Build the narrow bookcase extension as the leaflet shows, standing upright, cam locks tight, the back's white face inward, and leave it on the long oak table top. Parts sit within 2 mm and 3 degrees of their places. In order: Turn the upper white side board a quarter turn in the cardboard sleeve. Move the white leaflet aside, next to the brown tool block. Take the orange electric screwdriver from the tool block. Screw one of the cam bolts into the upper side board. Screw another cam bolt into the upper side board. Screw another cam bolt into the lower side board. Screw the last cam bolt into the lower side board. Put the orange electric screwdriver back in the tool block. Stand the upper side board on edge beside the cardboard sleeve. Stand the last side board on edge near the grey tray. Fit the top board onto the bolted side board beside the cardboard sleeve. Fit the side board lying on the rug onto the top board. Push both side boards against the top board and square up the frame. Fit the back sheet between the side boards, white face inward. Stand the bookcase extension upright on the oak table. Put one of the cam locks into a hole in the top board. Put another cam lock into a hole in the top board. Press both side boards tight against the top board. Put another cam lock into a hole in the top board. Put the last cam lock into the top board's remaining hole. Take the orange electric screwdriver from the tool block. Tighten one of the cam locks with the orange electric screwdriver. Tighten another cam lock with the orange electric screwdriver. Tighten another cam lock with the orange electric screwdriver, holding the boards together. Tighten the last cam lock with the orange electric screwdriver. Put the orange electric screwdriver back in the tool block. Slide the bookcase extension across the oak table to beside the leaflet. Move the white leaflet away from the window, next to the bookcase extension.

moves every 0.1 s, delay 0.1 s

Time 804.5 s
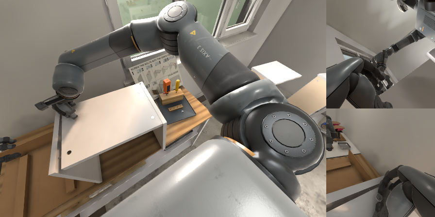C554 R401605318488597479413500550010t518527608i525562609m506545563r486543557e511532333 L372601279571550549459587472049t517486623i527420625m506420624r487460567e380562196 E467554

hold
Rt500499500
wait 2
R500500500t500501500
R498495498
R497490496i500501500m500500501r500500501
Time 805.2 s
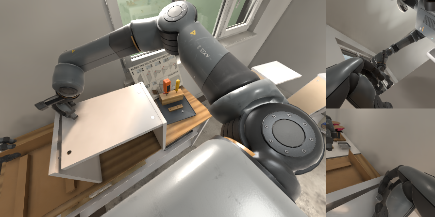C554 R401604318488597479413500550012t518525608i525562609m506545563r486543557e511531333 L372601279571550549459587472049t517486623i527420625m506420624r487460567e380562196 E467554

R498492497t500503500m500499505r500499505
Rm500500506
R500501500t499503500m500500506r500499505
Ri500497500m500500508r500498506
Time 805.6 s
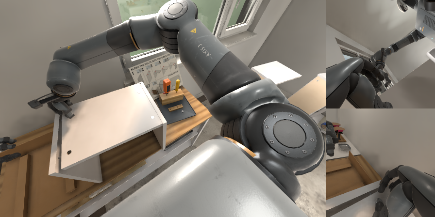C553 R400601317488597479413500550009t518528608i525563609m506544568r487542561e511530332 L372601279571550549459587472049t517486623i527420625m506420624r487460567e380562197 E467554

R500501500t500504500i500494500m500499506
Rt500504500
Ri499494500
Rt500503500i500494500
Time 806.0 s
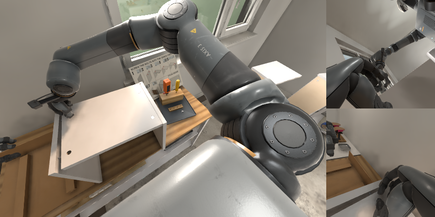C554 R400601317488597479413500550003t517532608i525558609m506544575r487540566e511530332 L372601279571550549459587472049t517486623i527420625m506420624r487460567e380562196 E467554

Rt500503500i499494500
Rt500503500i500495499
Rt500504499
Rt500505500
